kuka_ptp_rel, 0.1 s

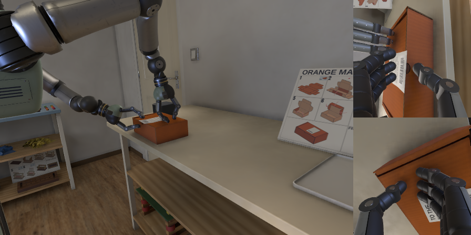R joints 112 13 -122 91 -64 11 13, 588 -84 93, 15 -6 -99, -89 43 -16, 16, tips 0 -18 145, 23 15 146, 0 15 146, -23 15 146. L joints 49 52 -96 132 17 -42 68, 473 6 74, 68 -60 -43, -49 7 -87, 27, tips 0 10 145, 23 -34 146, 0 -35 147, -23 -34 146. Torso joints 701. Base. Camera 57 -864 326, 57 78 -24, 80 -60 -7

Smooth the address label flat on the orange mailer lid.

R: GRIP(16.9)
R: SET_ring({ring_x 0.0, ring_y 1.2, ring_z 1.0})
L: PTP_REL {A1 0.39, A2 -0.03, A3 0.25, A4 -0.45, A5 -0.83, A6 0.27, A7 0.87}
L: GRIP(26.8)
